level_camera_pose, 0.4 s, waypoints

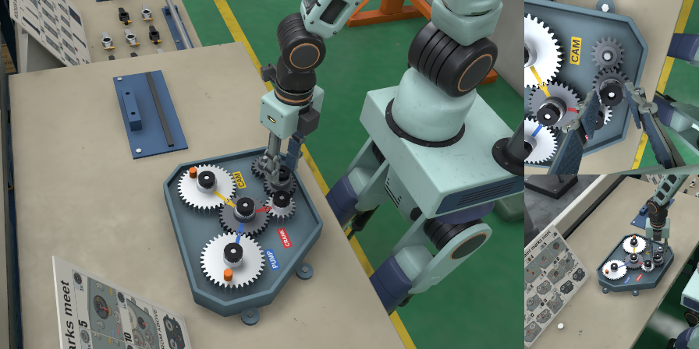R 90 727 653, 0 100 0, 71 -1 70, 40. Base. Camera 828, 5 75 65, 100 -7 0
R522682413500600500571499570040 B500500500

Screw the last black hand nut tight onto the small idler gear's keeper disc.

R522682413500600500571500570018
